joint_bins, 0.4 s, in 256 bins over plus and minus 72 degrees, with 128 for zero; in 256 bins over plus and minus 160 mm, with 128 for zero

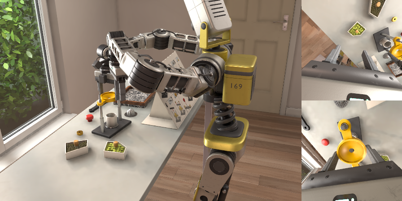R joints 102 -10 -104 50 -71 86 -23, 505 81 1053, 0 0 -100, -99 16 0, 82. L joints 142 66 -119 119 -63 97 -90, 339 280 1162, 0 0 -100, 65 -76 0, 66. Torso joints 468. Base. Camera -210 1304 1633, 35 -85 -40, -93 -37 -3

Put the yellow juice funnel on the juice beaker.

119 128 123 129 123 119 129 162 128 128 128 128 128 128 128 152 128 128 128 128
